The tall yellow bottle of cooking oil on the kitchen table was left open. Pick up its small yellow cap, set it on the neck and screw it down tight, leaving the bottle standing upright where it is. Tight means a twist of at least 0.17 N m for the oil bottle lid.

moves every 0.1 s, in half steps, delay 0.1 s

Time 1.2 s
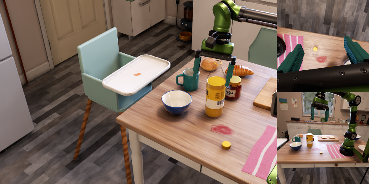C534 R552655492483596476406492534094e630614471

hold
R508510506502494501500
R520524513506486502500
R531542521509476502500
R539560527512466501500
R543574533513460502500
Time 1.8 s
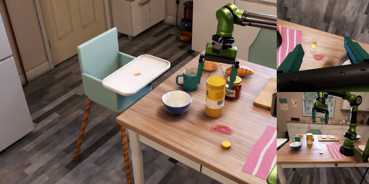C534 R558663496485597479402489517094e633613470

R541584532515456504500
R539588527516454502500
R538590526516454499500
R535590524513456500500
R530592523513456500500
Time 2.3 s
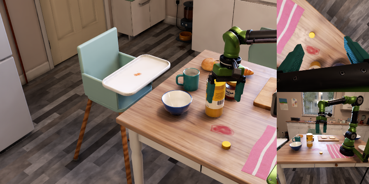C534 R568687503491599486404487474094e636613469

R527594521513454500500
R525594519512454497500
R522596517512456497500
R518596513512456497500
R514592511510456497500
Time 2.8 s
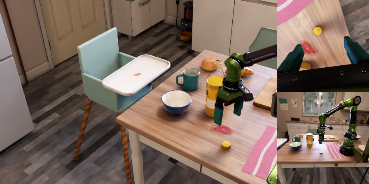C534 R574713508496600495424494436094e630614473

R510584507508460496500
R506570505508468496500
R503552502507476498500
R502530501503486500500
R500512500500494500500
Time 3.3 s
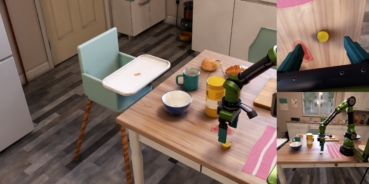C534 R576729509500600500444500417094e621616478

hold
hold
R500500500500500500487
R500512500
R500528500500500500474
R501540498
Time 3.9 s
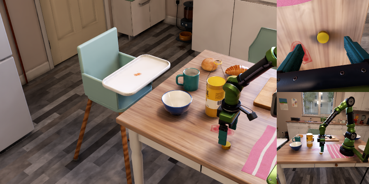C534 R576733509500600500444500417080e618617480

R501544498500500500474
R498542499
R498536499500500500489
R500526500
R500516500
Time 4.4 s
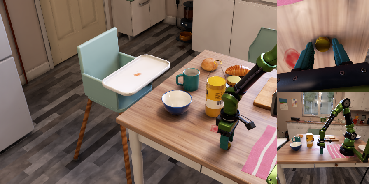C534 R575743509500600500444500417044e611621484

R500508500
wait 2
R500500500500500500460
R500500500500500500460
R500500500500500500460
R500500500500500500463
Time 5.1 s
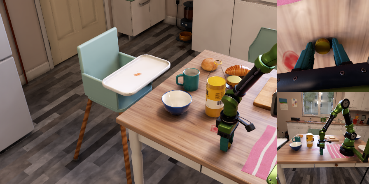C534 R576744509500600499444500417033e611621485

hold
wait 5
R500478500502492501500
R499454502502482501500
R499430504500474500500
R500414507500466497500
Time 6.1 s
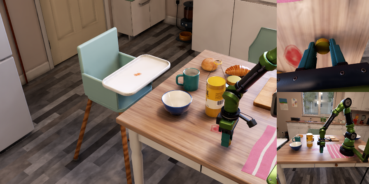C534 R575735510499600500454500411033e617618481

R502404511500462497500
R501400516500460500500
R499398522500458500500
R498400526500458500500
R497402530498460499500
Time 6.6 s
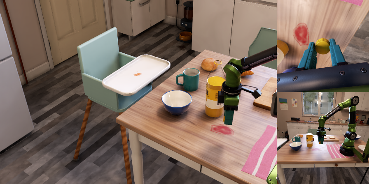C534 R575708514499600500490500401033e631614473

R498402536498460499500
R497404543501458498500
R495408549500458500500
R495414556500458500500
R496418562500458500500
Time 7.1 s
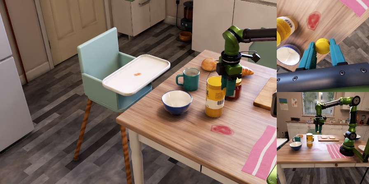C534 R574683526500600500527500404033e631614474

R497424570501458498500
R495432579501460498500
R493444588500460500500
R493456592500458500500
R494472591500462500500
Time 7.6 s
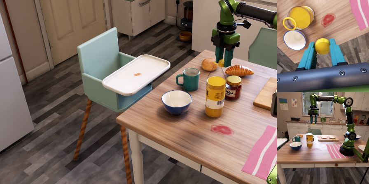C534 R573666547500600500561500421033e621618487

R494488584500466500500
R496504568500474500500
R496512548502480501500
R498510526
hold
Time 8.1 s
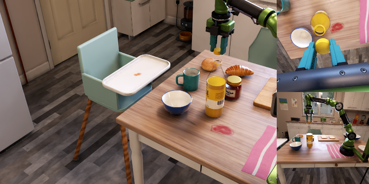C534 R571666562500600500577500436033e615625500

R500502503
hold
R502502501
R504508505
R508518513
R508526516
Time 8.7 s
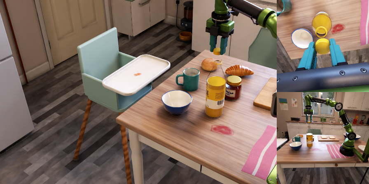C534 R572667563500600500577500436033e615625500

R506528512
R504524505
R503522502
R502520501
R500518500
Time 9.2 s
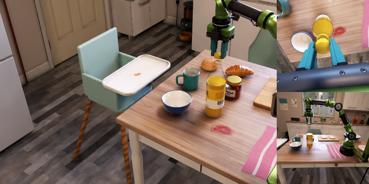C534 R573674565500600500577500436033e616625500

R500518500
R500518500
hold
hold
R499506502500502500500
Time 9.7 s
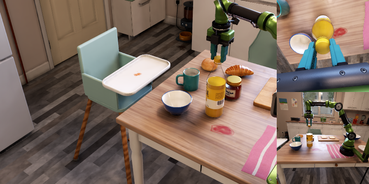C534 R573677565500600500577500436033e616625500

R500512500500524500500
R498518499498548499500
R498522499498572499500
R498524499498588499500
R498526499498594499500
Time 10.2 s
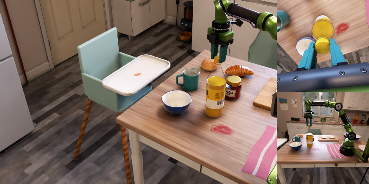C534 R573677565500600500546500411033e615625500

R498526499497594498500
R500526500497594498500
R500526500497596498500
R500526500497596498500
R498526499498596499500
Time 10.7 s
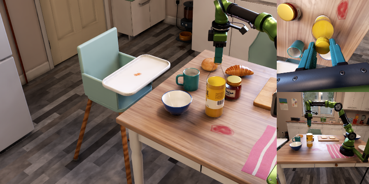C534 R573677565500600499462499408033e612626498

R498526499498596499500
R500526500498596499500
R500526500498596499500
R500524500498596499500
R500526500497594498500
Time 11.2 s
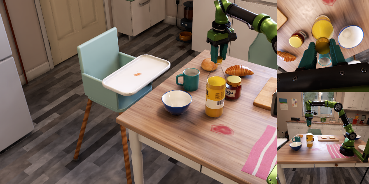C534 R573677565499600500405500470033e610626496

R500526500498594499500
R500524500498596499500
R500524500498596499500
R500524500498596499500
R500524500498596499500
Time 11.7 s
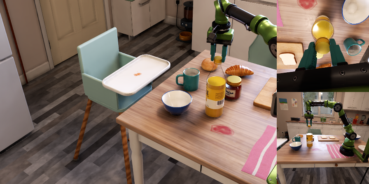C534 R573677565500600500415499553033e607627495

R500524500497596498500
R501524498498596499500
R501524498500596497500
R500526500497596498500
R500526500497596498500
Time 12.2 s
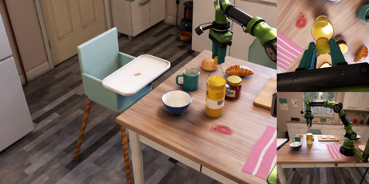C534 R573677565500600500486500599033e602628493

R501524498500594497500
R501524498498588499500
R501524498498580499500
R500524497498568499500
R500526497498558499500
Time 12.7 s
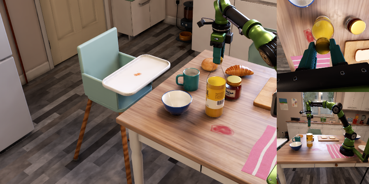C534 R574677565500600501559499580033e598630492

R497526498498548499500
R497524498497538498500
hold
R498524499498508499500
hold
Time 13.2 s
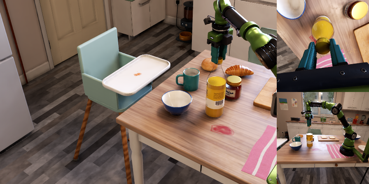C534 R574677565500600500581499559033e597631491

hold
R498512499
R498500499500504500514
R498498499
hold
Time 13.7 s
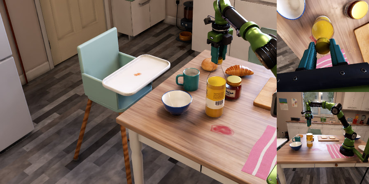C534 R574677565500600501582500558034e597631491

R498498499500500500500
hold
hold
hold
R499480502503498502519
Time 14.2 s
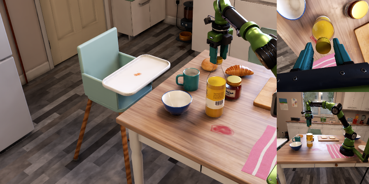C534 R573677565500600501582500558047e597631491

R499460502508496506533
R502450501517494511500
R502450501526490515540
R503450500529488517535
R502452497532486517500
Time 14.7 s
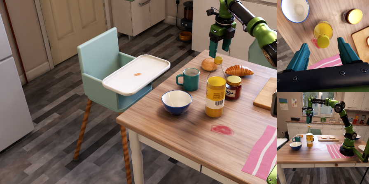C534 R573666565490598515578498563081e604624482

R505458494535488517500
R506464492535488517500
R507472490532490514500
R509478492529490512500e622472482
R508488493526490509500e655482520
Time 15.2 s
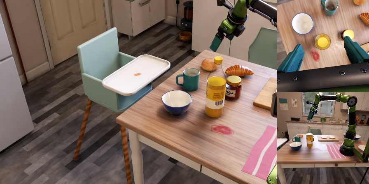C534 R575657563474587541572489569094e628614470

R504492495527490511500e652498538
R501490496529492512500e614508522
R505486496530494513500e575508494
R502490494527492511500e549506482
R501494496516494505500
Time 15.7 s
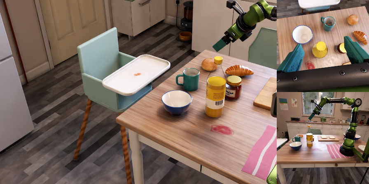C534 R576654562461570559568478570094e655615473

hold
hold
hold
hold
hold
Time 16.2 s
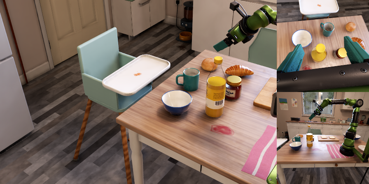C534 R576654561459567562567476570094e656615473

hold
hold
hold
hold
hold
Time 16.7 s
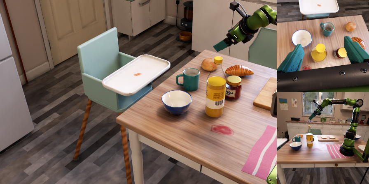C534 R576654561459567562567476570094e656615473

done
